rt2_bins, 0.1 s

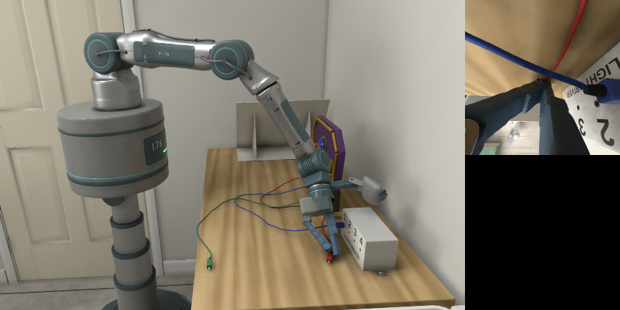R 747 -194 20, 28 -65 -71, 96 21 18, 0. Base. Camera 746 -1020 562, -28 90 -32, 96 29 -3

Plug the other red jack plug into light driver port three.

0 128 128 128 128 128 128 255 128 128 128
